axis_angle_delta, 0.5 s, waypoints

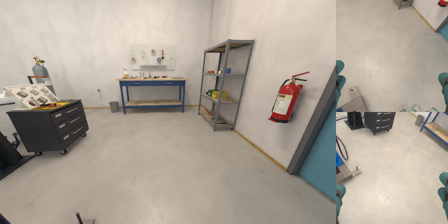R 483 -212 1325, 56 55 -62, 81 -53 27, 126, tips 0 -75 146, 12 74 147, -12 74 147. L 440 311 1291, 56 -39 -73, -47 -88 11, 126, tips 0 75 145, 12 -74 147, -12 -74 147. Base. Head 0 20. Camera 200 0 1065, 94 0 -34, 0 -100 0

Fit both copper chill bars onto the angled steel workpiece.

right position: 0.1 0.0 0.0
left position: 0.1 0.0 -0.1; rotation: -0.30 0.92 -0.25 0.1
base: 11.5 1.2 1.8
